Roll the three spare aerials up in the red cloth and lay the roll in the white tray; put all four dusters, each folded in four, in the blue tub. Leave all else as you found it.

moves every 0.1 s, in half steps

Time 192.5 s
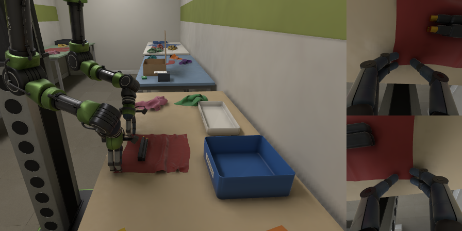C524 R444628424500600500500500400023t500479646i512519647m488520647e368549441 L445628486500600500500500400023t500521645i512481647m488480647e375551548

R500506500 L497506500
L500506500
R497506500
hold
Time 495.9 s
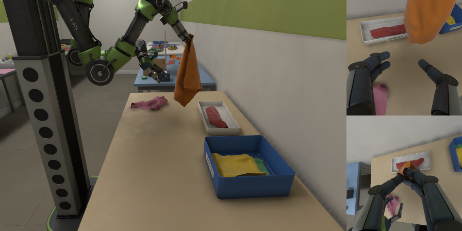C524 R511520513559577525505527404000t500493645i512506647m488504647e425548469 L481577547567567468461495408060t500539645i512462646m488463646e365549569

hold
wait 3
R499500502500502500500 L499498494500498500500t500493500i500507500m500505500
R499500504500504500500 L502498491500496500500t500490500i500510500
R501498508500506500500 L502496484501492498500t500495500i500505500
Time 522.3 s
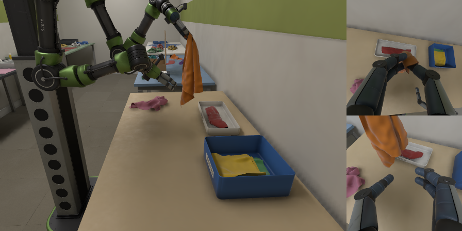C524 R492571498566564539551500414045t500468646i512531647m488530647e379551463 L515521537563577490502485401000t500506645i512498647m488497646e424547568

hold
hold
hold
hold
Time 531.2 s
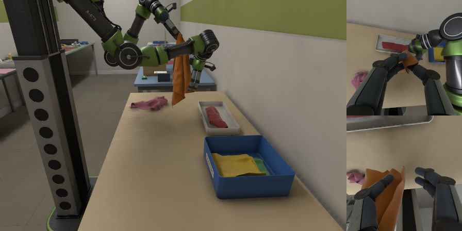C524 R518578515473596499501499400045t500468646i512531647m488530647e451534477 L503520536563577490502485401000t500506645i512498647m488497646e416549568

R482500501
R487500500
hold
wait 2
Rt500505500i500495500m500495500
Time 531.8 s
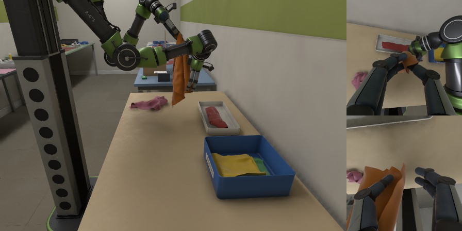C524 R517578515473596499501499400045t500468646i512531647m488530647e449535476 L503520536563577490502485401000t500506645i512498647m488497646e416549568

hold
Rt500505500i500494500m500495500
Rt500505500i500495500m500495500
Rt500505500i500495500m500495500
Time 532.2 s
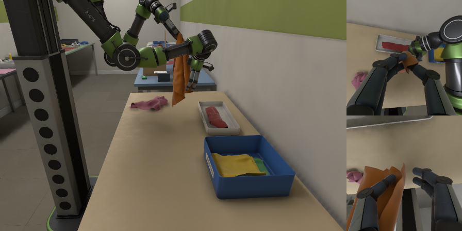C524 R517578515473596499501499400034t500474646i512525647m488525647e449535476 L503520536563577490502485401000t500506645i512498647m488497646e416549568

Rt500505500i500495500m500495500
Rt500505500i500495500m500495500
Rt500505500i500495500m500495500
Rt500505500i500495500m500495500
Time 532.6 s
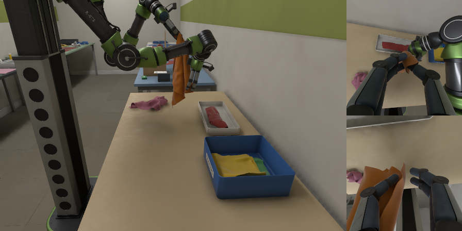C524 R517578515473596499501499400022t500480646i512519647m488519647e449535476 L503520536563577490502485401000t500506645i512498647m488497646e416549568

Rt500505500i500494500m500495500
Rt500505500i500494500m500495500
Rt500505500i500494500m500495500
Rt500505500i500494500m500495500
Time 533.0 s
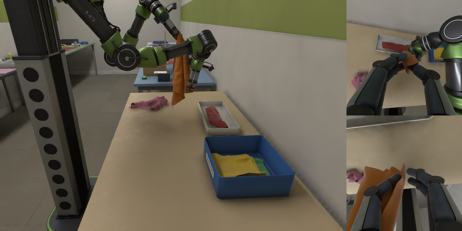C524 R517578515473596499501499400010t500486646i512513647m488513647e449535476 L503520536563577490502485401000t500506645i512498647m488497646e416549568

Rt500505500i500494500m500495500
Rt500505500i500494500m500495500
Rt500505500i500494500m500495500
Rt500505500i500494500m500495500
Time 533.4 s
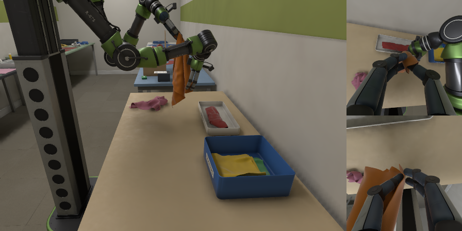C524 R517578515473596499501499400000t500492646i512507647m488508647e449535476 L503520536563577490502485401000t500506645i512498647m488497646e416549568

Rt500505500i500494500m500494500
Rt500506500i500494499m500494500
Rt500503499i500496498m500498499
Rt500515493i500486494m500489495
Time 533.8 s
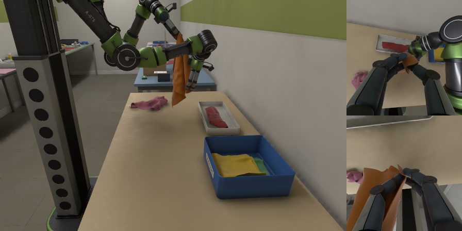C524 R517578515473596499501499400000t500493648i512506649m488506648e449535476 L503520536563577490502485401000t500506645i512498647m488497646e416549568

Rt500525486i500478489m500480490
Rt500531480i500472485m500474486
Rt500531480i500474485m500475486
hold
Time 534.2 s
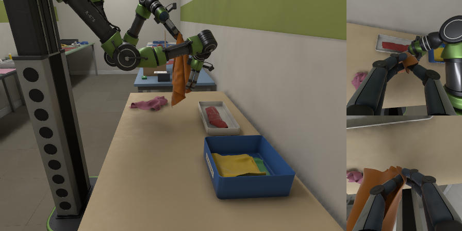C524 R517578515473596499501499400000t500494646i512503648m488505647e449535476 L503520536563577490502485401000t500506645i512498647m488497646e416549568

hold
hold
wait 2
R500492493500502497500 L499498504500502500500
R501486486499502494500 L503498510500504500500
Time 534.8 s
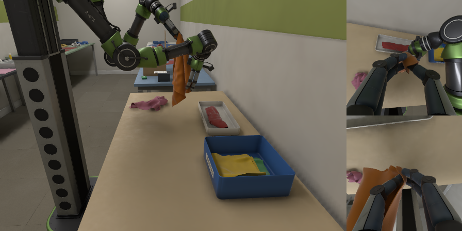C524 R517578515473596499501499400000t500494646i512503648m488505647e449535476 L503520536563577489502485401000t500506645i512498647m488497646e416549568

R503480480500504490500 L505498516502506501500
R504476475498504489500 L507496518503508502500
R504472471498506486500 L509498522504508501500
R506468469498506486500 L510498523504510501500
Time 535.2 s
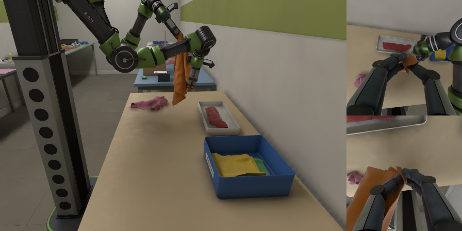C524 R518574511479598499498498400000t500494646i512503648m488505647e447537475 L504520539562577488498486401000t500506645i512498647m488497646e419549569

R505466466498506483500 L512502524504510501500
R505464466498506483500 L512502524506512502500
R505462466499506482500 L514506525506512502500
R505460466499506482500 L514508525506512502500
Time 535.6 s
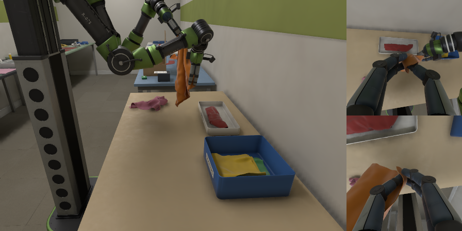C524 R519569506488599498495498400000t500494646i512503648m488505647e444539472 L506521543561578486492489401000t500506645i512498647m488497646e422548571

R505460466498506479500 L515514524505512504500
R504462468498506479500 L516516522505512504500
R506462469498506479500 L517522520506512502500
R506462469497508480500 L518526519506512502500
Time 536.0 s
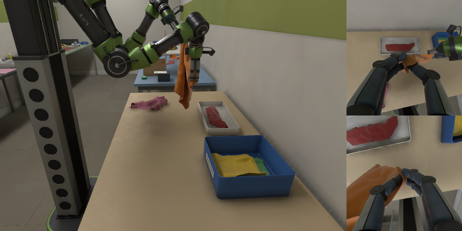C524 R521563501500600498491498400000t500494646i512503647m488505647e441541470 L509524547558580484485491401000t500506645i512498647m488497646e424547573

R504464471497508480500 L518532519506512502500
R503466472497508480500 L520536517506512502500
R501468476498508479500 L519540514506514502500
R500470477497506480500 L520544513506512502500
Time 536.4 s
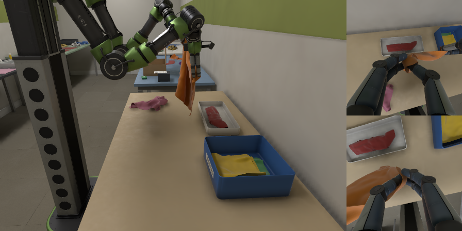C524 R522557496512599496486498401000t500494646i512502647m488505647e438542469 L513530550556581483478495403000t500506645i512498647m488497646e425547574

R500472480497506480500 L520546510506512502500
R500472483497506480500 L520548507506512502500
R499474484499506482500 L518548506505512504500
R500474487499506482500 L519548504505510504500
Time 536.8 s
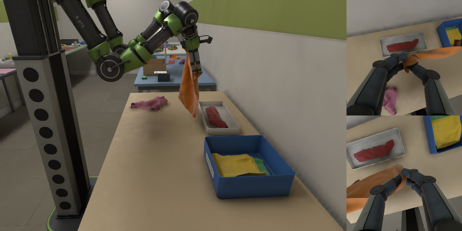C524 R523553493522597495483499402000t500494646i512502647m488505647e435544468 L517538551554582482472497404000t500506645i512498647m488497646e425547574

R500476490499506484500 L518546503504510501500
R499478492498506486500 L517542500504508501500
R498482493498504486500 L513538500504508501500
R498484496498504489500 L511532498
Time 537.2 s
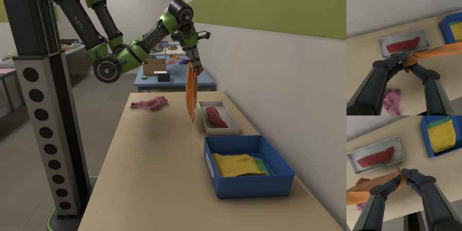C524 R523549492530595493480499402000t500495646i512502647m488505647e432545468 L520545551552583481467499406000t500506645i512498647m488497646e425547575

L507520498502504501500
hold
hold
hold
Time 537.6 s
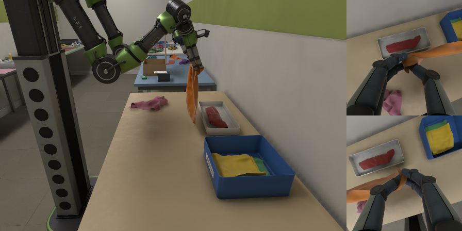C524 R524548491533594492478500402000t500495646i512502647m488505647e432546468 L521548551551584481465500406000t500506645i512498647m488497646e425546574

R497498500501500498500
hold
hold
hold
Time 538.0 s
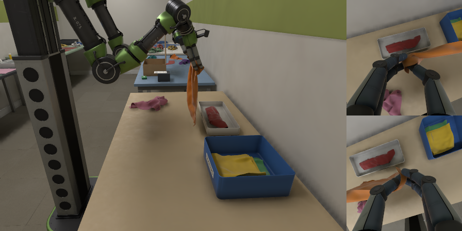C524 R523548491533594493478500402000t500495646i512502647m488505647e431546468 L521548551551584481465500406000t500506645i512498647m488497646e425546574

hold
hold
hold
hold
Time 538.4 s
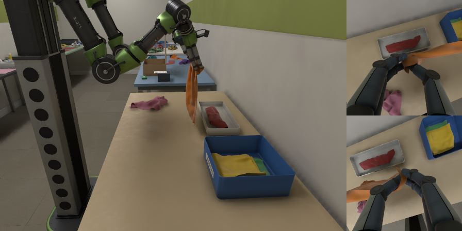C524 R523548491533594493478500402000t500495646i512502647m488505647e431546468 L521548551551584481465500406000t500506645i512498647m488497646e425546574

hold
hold
hold
hold
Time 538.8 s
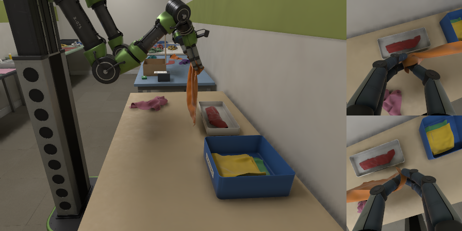C524 R523548491533594493478500402000t500495646i512502647m488505647e431546468 L521548551551584481465500406000t500506645i512498647m488497646e425546574

hold
hold
hold
hold
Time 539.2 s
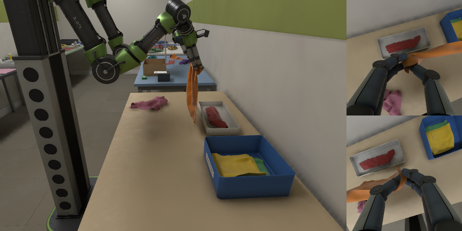C524 R523548491533594493478500402000t500495646i512502647m488505647e431546468 L521548551551584481465500406000t500506645i512498647m488497646e425546574

hold
hold
hold
R499504504 L500518503502502501500
R502512511 L501538506
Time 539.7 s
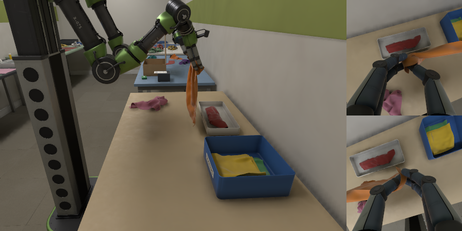C524 R524548492533594493478500402000t500495646i512502647m488505647e431546468 L521549551551584481465500406000t500506645i512498647m488497646e425546574

R502518514 L502556507502500504500
R502522514 L502562507501500506500
R502524511 L502566507502500507500
R501526508 L501566506502500507500
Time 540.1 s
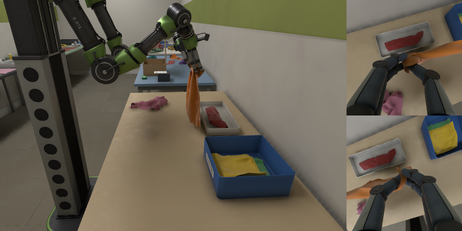C524 R524552494533594493478500402000t500495646i512502647m488505647e430546468 L522560553548586482465500406000t500506645i512498647m488497646e423547575

R499528504 L500564503504500505500
R498530503 L499560502502500507500
R496532499500500500500 L496556499504500508500
R489532494 L491552496504498508500
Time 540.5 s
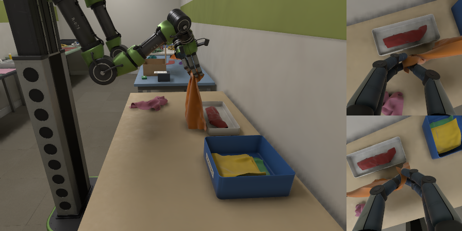C524 R524557494533594493478500402000t500495646i512502647m488505647e428547468 L522570553544588483465500406000t500506645i512498647m488497646e421548574

R475534486500498503500 L477546488504498508500
R457536477 L460542477504498508500
R436536469502496504500 L441536468504498508500
R421538465501496506500 L428534463503498510500
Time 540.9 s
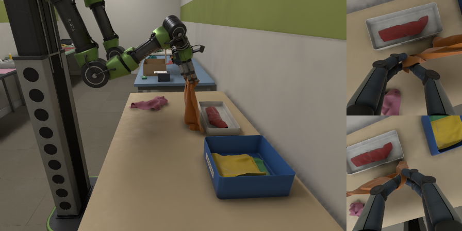C524 R517563491532595494480500402000t500495646i512502647m488505647e421549466 L515577549540590486466500406000t500506645i512498647m488497646e417549573

R413540462501496506500 L423534462503498510500
R414544465501496506500 L422536467503500510500
R419548474501496506500 L429538474503498510500
R424552481501496506500 L435542483503498510500
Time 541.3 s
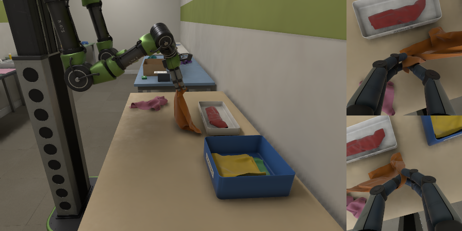C524 R504571486529596495482500402000t500495646i512502647m488505647e407552463 L503583544535593487467500406000t500506645i512498647m488497646e406551572

R430556487501496506500 L441542488502496507500
R431558488501496506500 L443542492502496507500
R432560491501496506500 L445542493502496507500
R433562492500496507500 L446542495502498507500
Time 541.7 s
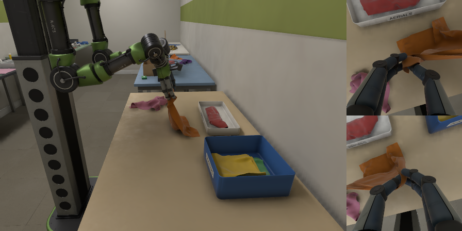C524 R493581484526596496484500401000t500495646i512502647m488505647e394553462 L494590543532594490469500405000t500506645i512498647m488498646e398552572

R432564494500496507500 L446544495501498508500
R434566495501496506500 L448542496501496508500
R434566495501494506500 L450544497502496507500
R435564496501494506500 L448542499502496507500
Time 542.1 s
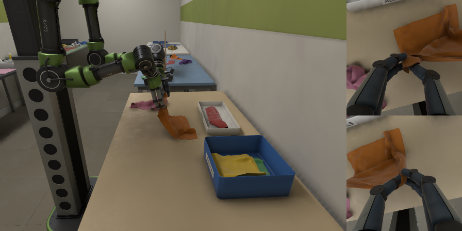C524 R482592483523597497487500401000t500495646i512502647m488505647e383552461 L486598542528596491471500404000t500506645i512498648m488498646e391553573

R435564496501494506500 L448544499502496507500
R437562497501496506500 L447544497502496507500
R437560497501496506500 L448544496502496507500
R438556496501496506500 L447542497502496507500
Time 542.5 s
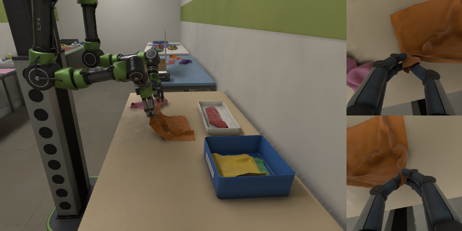C524 R472602483520598498490500401000t500495646i512502647m488505647e374550461 L477605542524597493473500404000t500506645i512498648m488498646e384552574

R438554496501496506500 L448542496502496507500
R441554495501496506500 L447542497501496508500
R441552495501496506500 L450542497501496508500
R442548497501496506500 L451540498501496508500
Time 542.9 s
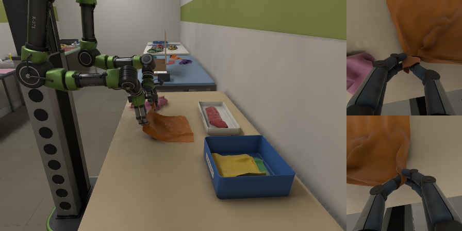C524 R462611482516599498492500400000t500495646i512502647m488505647e366548461 L469612541520598494475500403000t500506645i512498648m488498646e378552575

R444546498501496506500 L451540498502494507500
R447544497501496506500 L451538498502494507500
R451542498501496506500 L454536498502496507500
R454540498501498506500 L457536497502496507500
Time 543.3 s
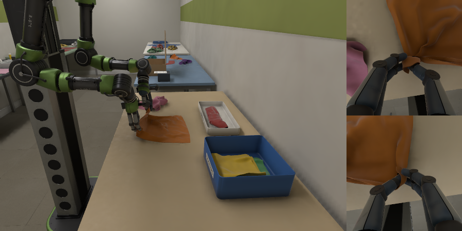C524 R453618482513599499494500400000t500495646i512502647m488505647e361546461 L461619541516599496478500402000t500506645i512498648m488498646e373551576

R456536499501498506500 L461534498501496506500
R460532497501498506500 L463530500501496506500
R471522498 L474520501
hold
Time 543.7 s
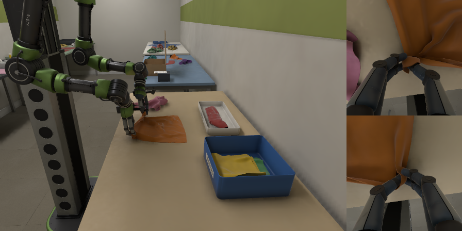C524 R447623481511599500495500400000t500495646i512502647m488505647e358545461 L456623541514599497480500402000t500506645i512498648m488498645e370550577

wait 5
L500500500
hold
hold
Rt500526483i500480488m500479488 Lt500477486i500521488m500516491
Rt500510492i500494494m500493494 Lt500491494i500506495m500503497
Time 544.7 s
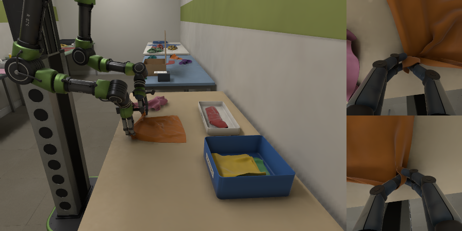C524 R447624481511599500495500400000t500495646i512502647m488505647e358544461 L456624541514599497480500402000t500506645i512498648m488498645e369550577

Rt500491498i500512499m500509498 Lt500509499i500488499m500488500
Rt500484500i500514499m500515500 Lt500516501i500482500m500484501
Rt500482501i500519501m500517501 Lt500518502i500482500m500482502
Rt500489501i500513501m500511501 L500500500t500511502m500489501
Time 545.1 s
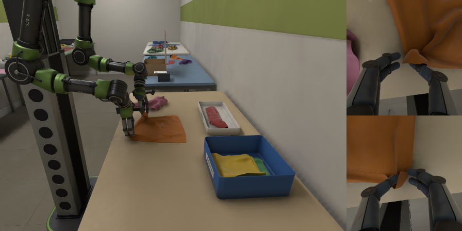C524 R447624481510599500495500400021t500480645i512517646m488518646e358544461 L456624541514599497480500402022t500520645i512482647m488482646e369550577

Rt500497501i500506501m500504501 Lt500504501i500496500m500495501
Lt500499500
Rt500501500m500499500 Lt500499500
Lm500501500
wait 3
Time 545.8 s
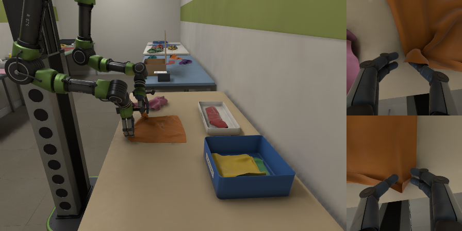C524 R447624481510599500495500400024t500479645i512520647m488520647e358544461 L456624541514599497480500402025t500521646i512480647m488480647e369550577

R500490497500498503500 L498492503500500503500
R503478492500498507500 L494486508501498506500
R507462488500498513500 L492476514502496511500
R512452484500498517500 L490466517504496515500
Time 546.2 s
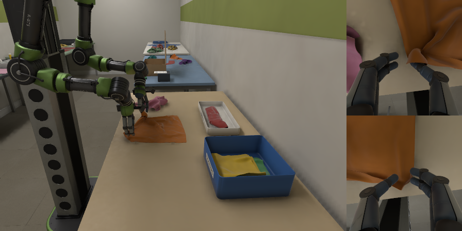C524 R448620480506600500496500400024t500479645i512520647m488520647e359545462 L455621542510599498481500402025t500521646i512480647m488480647e369550577

R530444487499496514500 L498454519504494518500
R550440490500494510500 L510444517504490518500
R572438497501494506500 L533436510502486514500
R587442501500494503500 L553438503501482508500
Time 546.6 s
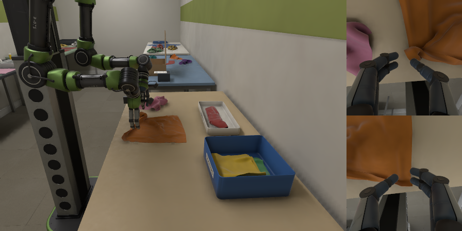C524 R456610479501600500499500400024t500479645i512520647m488520647e368548463 L457612545501600500487500401025t500521646i512480647m488480647e373551576

R598462503499494502500 L574450495500482503500
R603484503 L585468494502482501500
R609504502500496500500 L592488491500482500500
R612514501 L594506491500482500500
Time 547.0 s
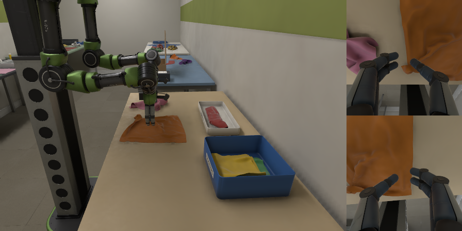C524 R473608479500600500502500400024t500479645i512520647m488520647e385552462 L471607544500600500497500400025t500521646i512480647m488480647e384552574

R612516501500498500500 L594516491500482500500
R610518500500498500500 L594520491500482500500
R609518502 L596520489500482500500
R607520501500496497500 L593524490500484497500
